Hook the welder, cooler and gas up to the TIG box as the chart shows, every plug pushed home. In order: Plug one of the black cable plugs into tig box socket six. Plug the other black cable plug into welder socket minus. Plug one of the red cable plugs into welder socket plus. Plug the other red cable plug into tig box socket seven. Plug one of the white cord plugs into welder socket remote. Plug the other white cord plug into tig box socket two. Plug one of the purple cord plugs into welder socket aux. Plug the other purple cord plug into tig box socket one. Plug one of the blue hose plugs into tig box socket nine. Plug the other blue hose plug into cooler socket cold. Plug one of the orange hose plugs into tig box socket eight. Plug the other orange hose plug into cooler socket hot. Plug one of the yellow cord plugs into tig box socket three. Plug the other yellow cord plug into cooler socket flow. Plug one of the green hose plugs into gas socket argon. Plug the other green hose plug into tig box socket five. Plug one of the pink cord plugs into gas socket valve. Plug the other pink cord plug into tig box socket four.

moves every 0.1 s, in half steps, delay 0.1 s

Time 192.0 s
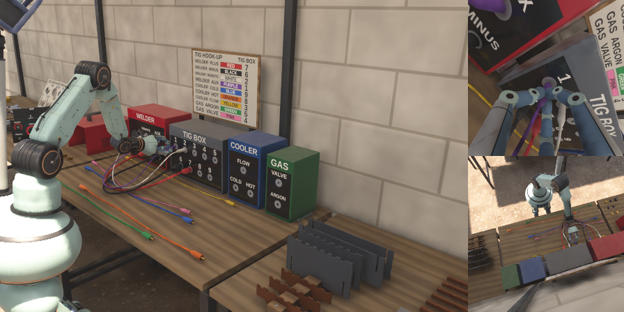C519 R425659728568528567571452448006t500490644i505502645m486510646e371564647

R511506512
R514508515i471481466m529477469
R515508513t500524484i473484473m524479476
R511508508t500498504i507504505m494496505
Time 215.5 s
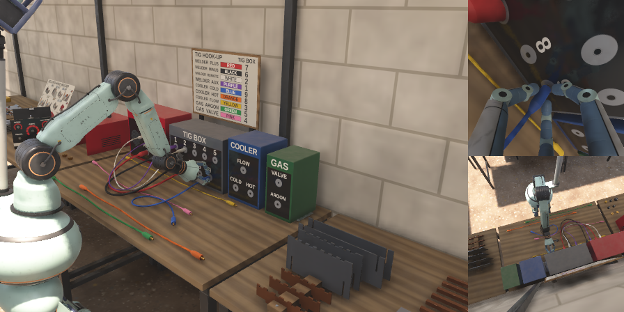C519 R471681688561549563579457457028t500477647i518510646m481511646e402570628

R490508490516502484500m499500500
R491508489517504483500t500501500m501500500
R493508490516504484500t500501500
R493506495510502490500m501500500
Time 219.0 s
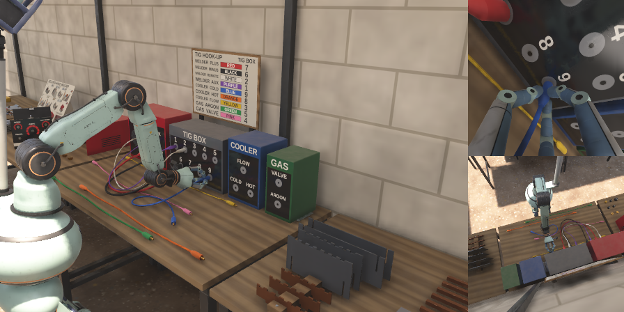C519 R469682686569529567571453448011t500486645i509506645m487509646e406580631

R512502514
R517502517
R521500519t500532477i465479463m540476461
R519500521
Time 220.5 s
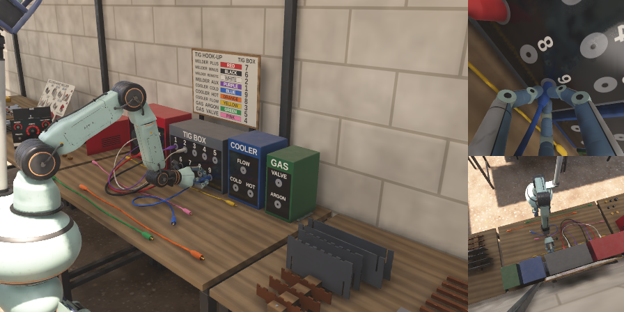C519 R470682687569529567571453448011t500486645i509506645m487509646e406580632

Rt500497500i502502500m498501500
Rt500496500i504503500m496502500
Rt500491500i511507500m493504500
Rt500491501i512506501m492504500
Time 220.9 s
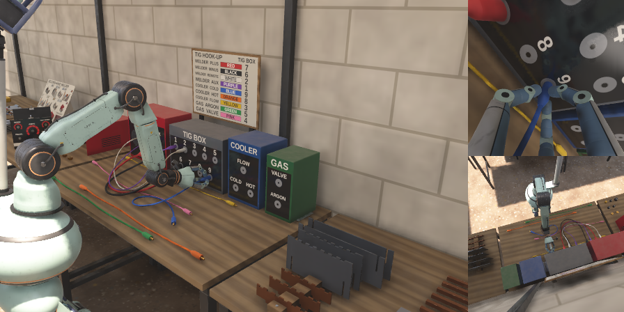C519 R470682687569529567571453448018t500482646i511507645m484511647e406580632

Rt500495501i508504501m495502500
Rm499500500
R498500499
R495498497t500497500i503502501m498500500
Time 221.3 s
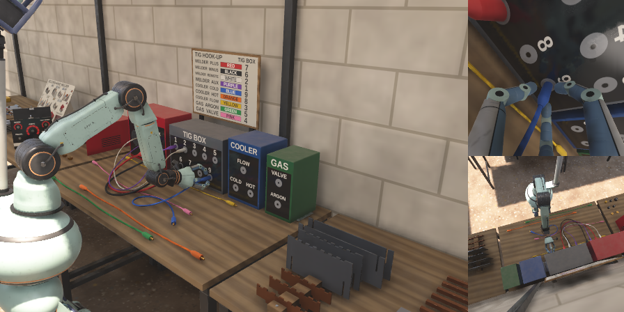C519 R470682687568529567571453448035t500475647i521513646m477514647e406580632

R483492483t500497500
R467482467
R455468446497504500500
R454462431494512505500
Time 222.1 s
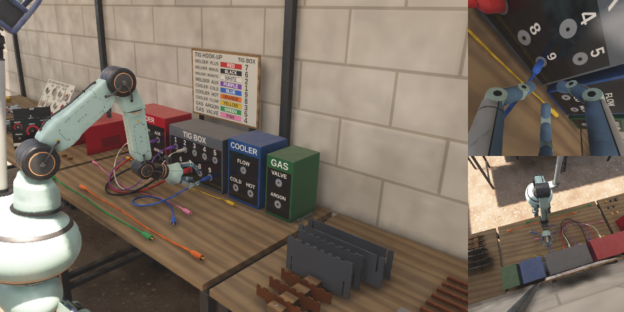C519 R462675670576539552566454440040t500472647i524514647m475514647e398565626

R540494467488540524500
R541494466489540522500
R540496467491540523500
R540498467493540524500
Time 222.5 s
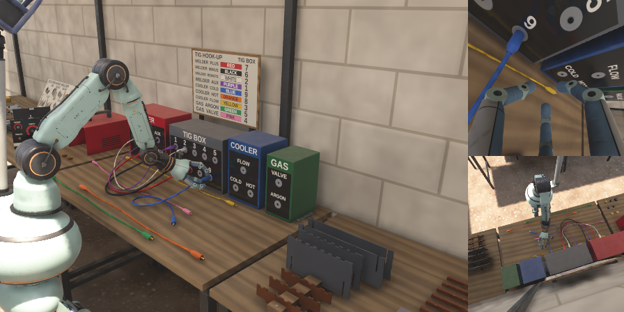C519 R471674662579556525553458426040t500472647i524514647m475514647e393559624

R546510469495538524500
R547524475498532520500
R540532484498520513500
R529532494499508504500
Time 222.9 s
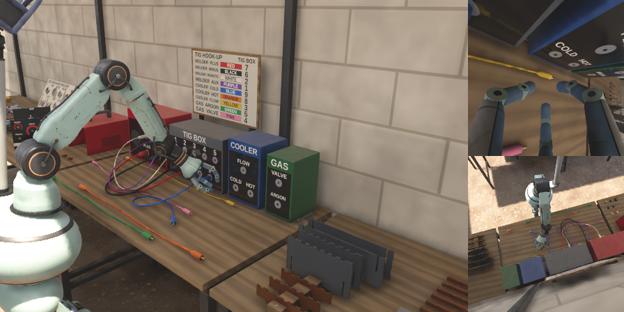C519 R481676655572569503538464415040t500472647i524514647m475514647e396561624

R515520496
hold
hold
hold
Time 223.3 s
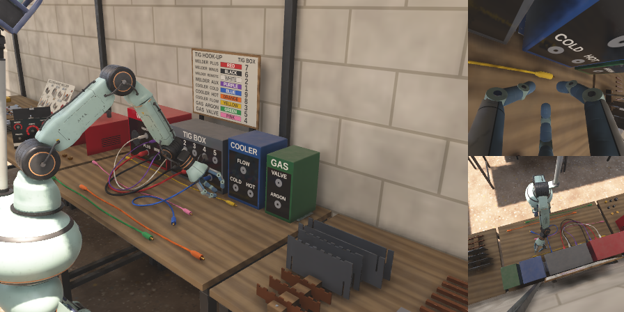C519 R485681654571571500536465414040t500472647i524514647m475514647e399565625

hold
R518504503500500493500
R537510507500502486500
R551522507499504480500
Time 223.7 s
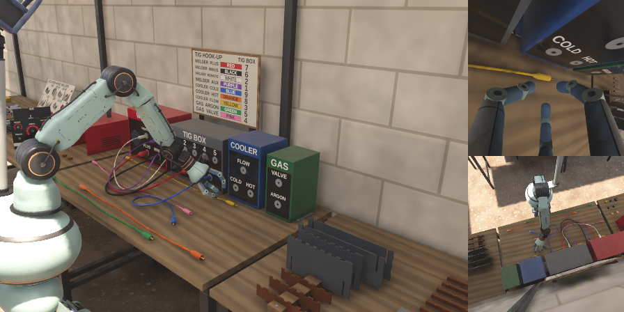C519 R488681654573568500534463413040t500472647i524514647m475514647e400566625

R557530506499502480500
R548538505502502484500
R532542503500500490500
R516536502499500494500
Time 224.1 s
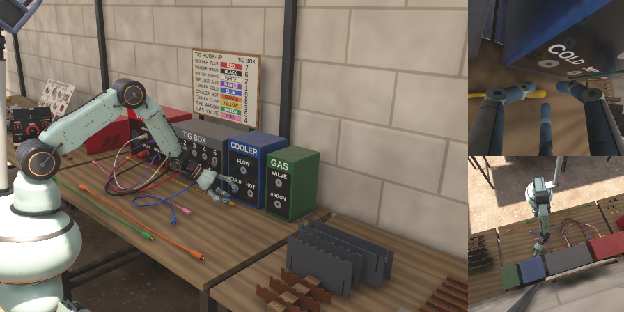C519 R499688655581559498527460413040t500472647i524514647m475514647e407577629

R506526499
R500514500
hold
hold
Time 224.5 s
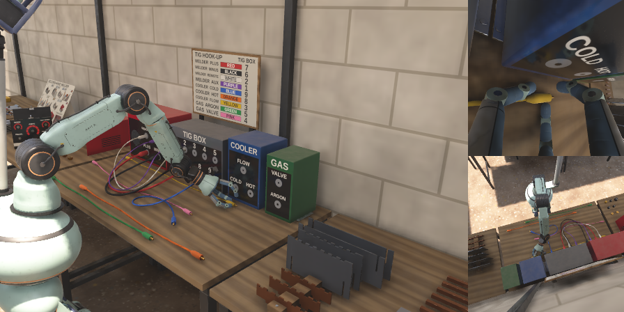C519 R500693656582557498527459413039t500473646i524514647m475514647e409583630

hold
Rt500498501
Rt500497501
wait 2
R501502496
Rt500496501
R502502494
R503502492t500497501
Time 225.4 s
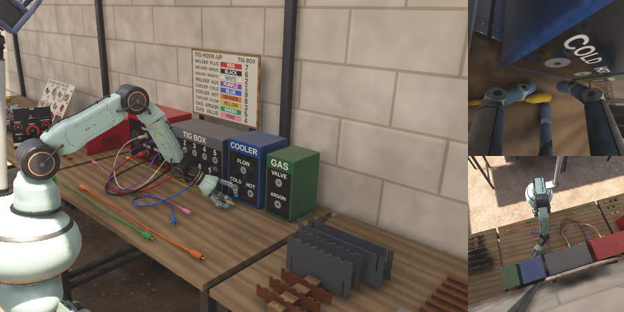C519 R500692655582557498527459413040t500472646i524514647m475514647e409583630

R503504492
R501506496
Rt500499501
hold
hold
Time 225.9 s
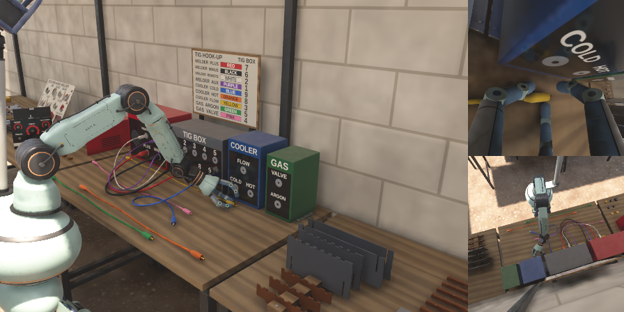C519 R500692654582557499527459413041t500471647i524514647m475514647e409583630

R500512497t500511500i489493500m510494500
R501518496t500513500
R501518496t500512500i488493499m511494500
Rt500496500i494496499m501499500
R500510497t500500499i497498498m503496498
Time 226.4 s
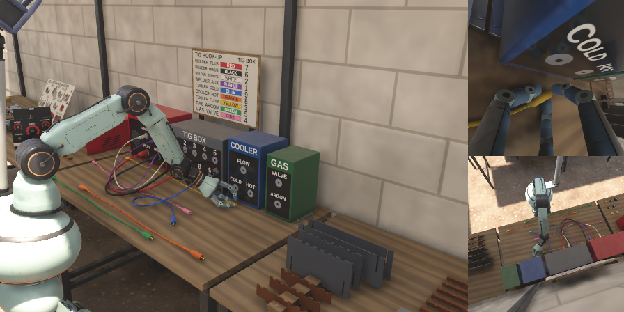C519 R500694654582557498527459413019t500484646i514508647m484511647e410584630

Rt500504498i494496496m508492495
R498510499t500509497i489494493m512490493
Rt500509497i490494494m512489493
R499500494m512489492
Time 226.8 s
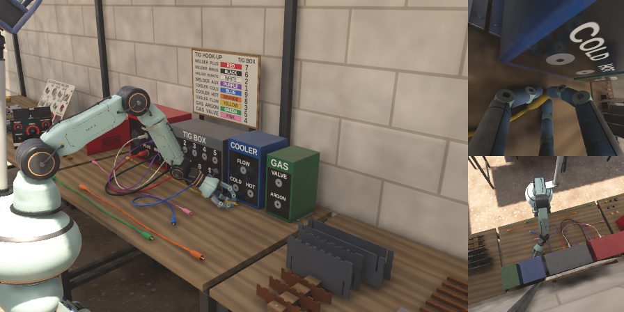C519 R500694654582557498527459413011t500486645i508504643m486511646e410585630

R502492490
R509492477i493497496m511489493
R513496465t500505498i499501500m506491496
R514500459m503493497
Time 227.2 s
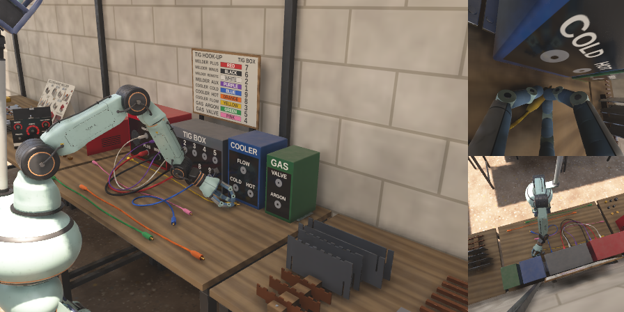C519 R501693652582557498527459413005t500486645i504501641m489509645e410583629

R517500455i502501501
R518500454t500502499i504502502m500495499
R516500453
R516500453
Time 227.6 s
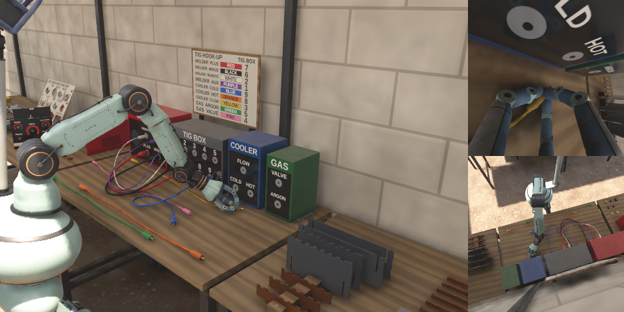C519 R505693642582558498527459413008t500486645i505503642m487509645e413582623

R518500454
R518500454
R518502454
R518502454
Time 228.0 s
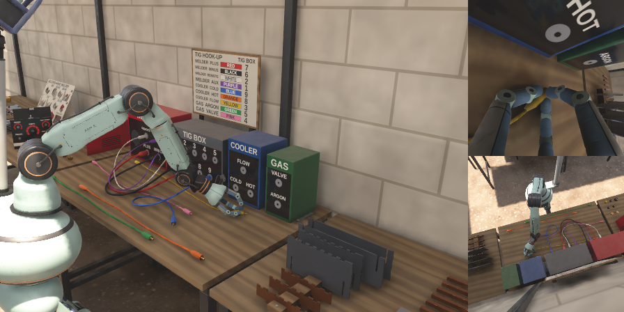C519 R509693632582558498527459413010t500485646i508504643m486508646e416582618

R518500454t500504499i499500500
R518500454t500505498i498499499m504496498
R518502454t500503499i500500501m502497499
R518502454
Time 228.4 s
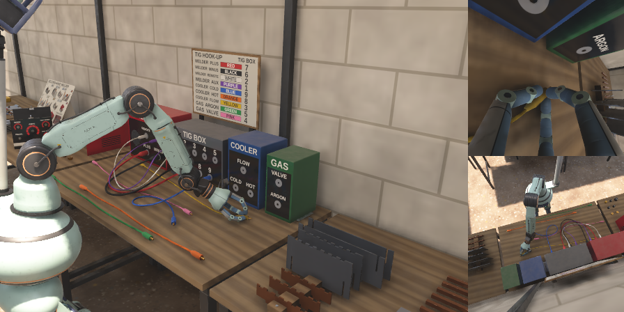C519 R512693621582558498527459413010t500485646i507504643m486508646e418581612

R516500453i501501501
R518500454502500501500t500504498i499499499m504495498
R518502454t500503498i500500499m502496498
R518502454
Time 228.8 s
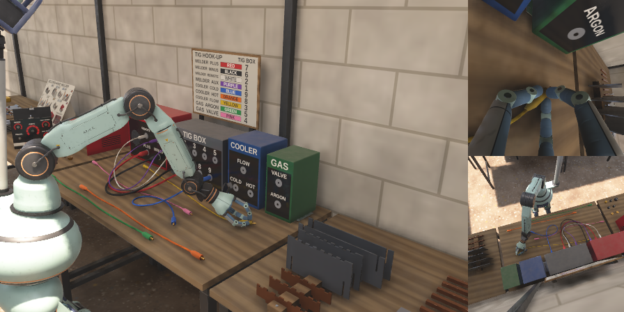C519 R516693611582558498527459413010t500485646i507504644m486508646e421582605

R518502454t500502499
R518500454
R518500454
R518500454m503497499
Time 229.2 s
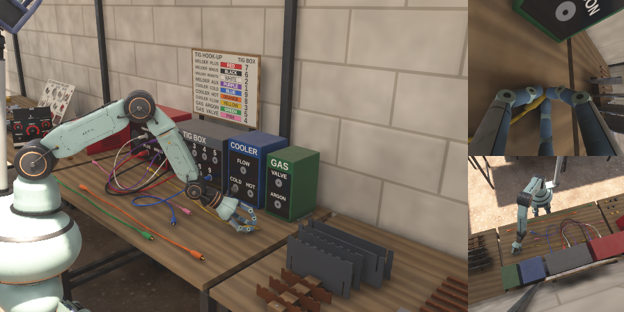C519 R520693601581558498527459413010t500485645i507504643m486508646e423582599

R516500457
R510502475t500503499
R503504492i499500500m506497498
R501504498
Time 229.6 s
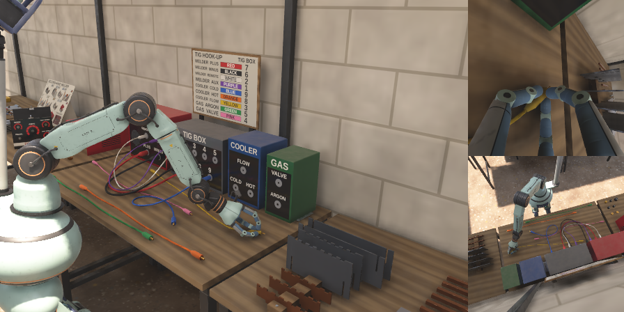C519 R523693593581558498527459413010t500485645i508504643m486508646e424583594

Rt500504498i498499499m507496496
Rt500506497i497498498m507495496
Rt500507497i496497498m507494496
Rt500508497i496497498m507492496
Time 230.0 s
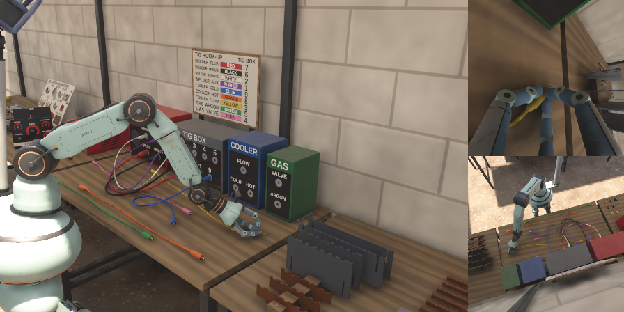C519 R523693592581558498527459413008t500485645i506504643m489509645e424584594

Rt500506497m506494496
Rt500502499i501501500m502498499
Rt500498500i503502501m499500500
Rt500496500i505503501m497501500
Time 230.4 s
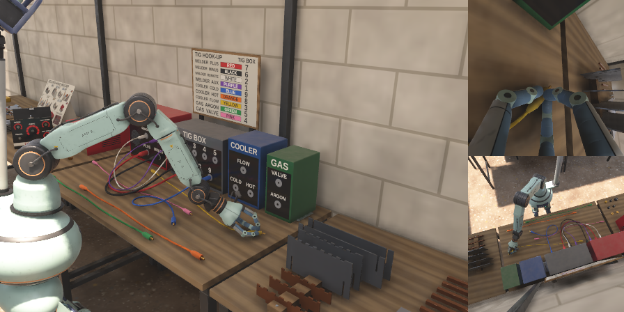C519 R523693592581558498527459413006t500486645i503502641m489509645e424584594

Rt500494500i506504501m495502500
Rt500492501i511506503m492503501
Rt500492501i511506503m492503501
Rt500495501i510505503m495501501
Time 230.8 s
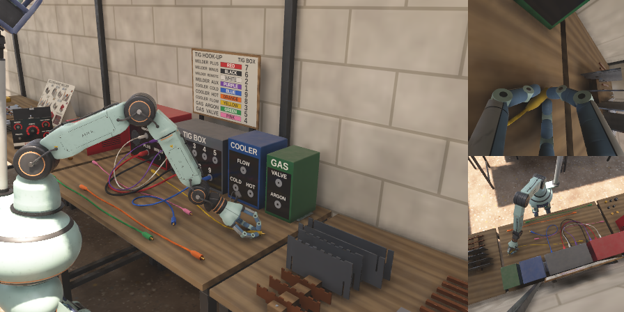C519 R523693592581558498527459413018t500480645i510506643m484511645e425584594

R500500500t500496501i506504502
R500500500t500496502i504502502
R497494500t500496502
R490474500t500496502i501501501
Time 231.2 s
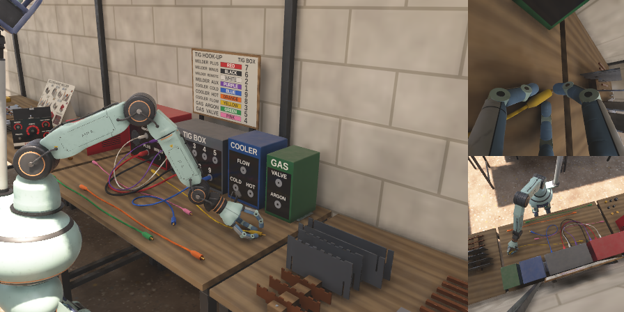C519 R523693592582558498527459413030t500477646i519511646m479512646e424584594

R479452502
R457430509500508500500t500501500
R438422518500516500500t500502499
R433440526499526502500
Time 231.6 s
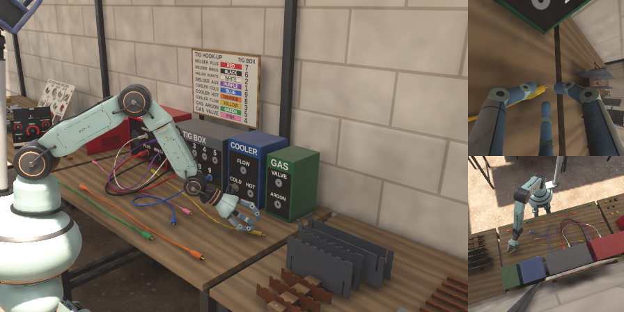C519 R518683593581558496525459412033t500474647i520512647m479512646e419574595

R435472533500534503500
R436490538500540503500
R434496542499544504500
R429500545499548504500
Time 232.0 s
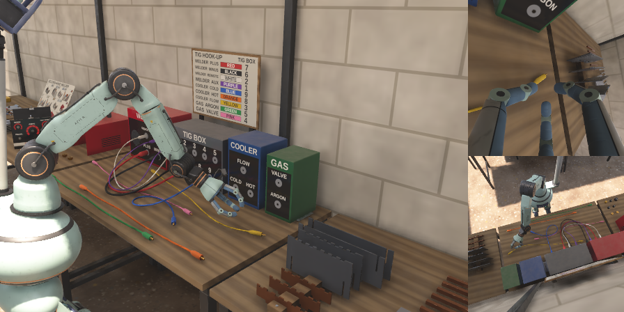C519 R504675600578559478504460408032t500476646i520512647m479512646e409564605

R425500550499552504500
R424500552499552504500
R421500552502552504500
R421500552502554504500
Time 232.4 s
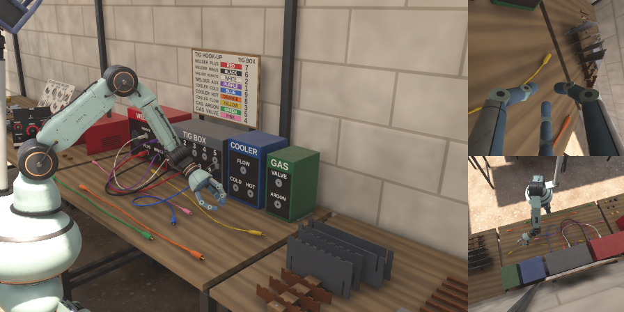C519 R488674610564561453472461412032t500476646i520512647m479512646e403564618

R423500553502554504500
R423500553502552504500
R423500553503552502500
R424500552503554502500
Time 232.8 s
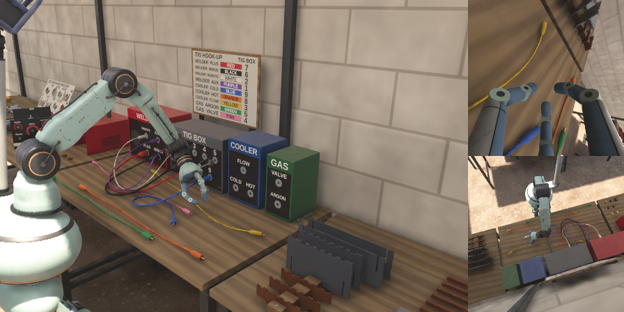C519 R470674620540564434442462428032t500476646i520512647m479512646e400568628

R425502550503554502500
R424510545503552502500
R430520534503548502500
R451532510502534501500
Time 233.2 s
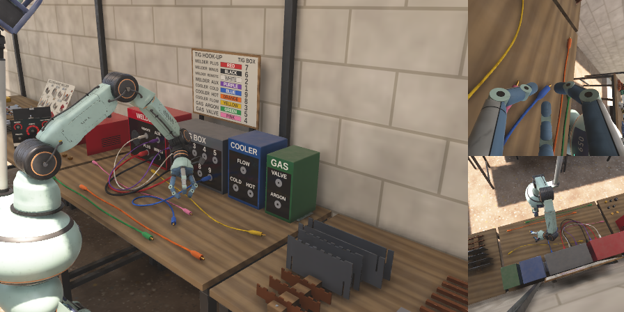C519 R453675631511566426419463455032t500476646i520512647m479512646e399573635

R477536491500518500500
R490526490
hold
hold
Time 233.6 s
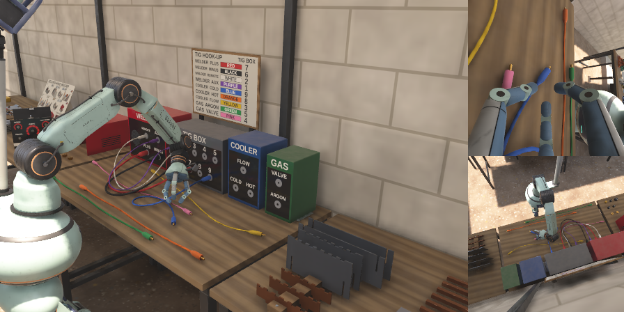C519 R446681631499567426413463468032t500476646i520512647m479512646e401578636

hold
hold
R501504481502494501500
R501510464502488501500
R500520451500484500500
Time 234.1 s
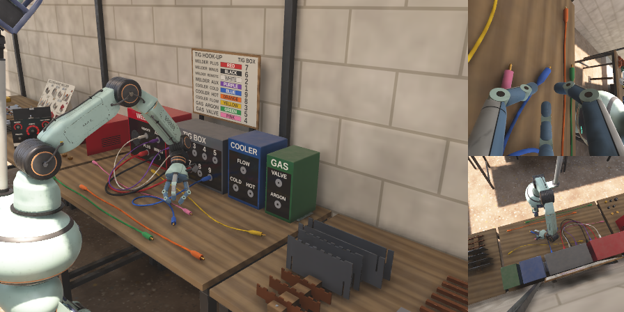C519 R446682629500567426413463467032t500476646i520512647m479512646e401577636

R500530448500484500500
R500538458500488500500
R501542474
R501534488500498500500
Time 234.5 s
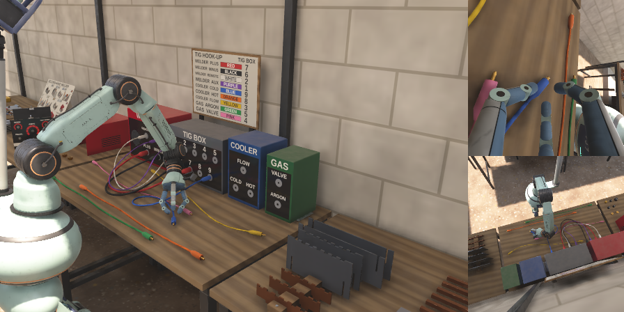C519 R446688619508567426417463458032t500476646i520512647m479512646e402575633

R501524496
R501512498
R500504500
hold
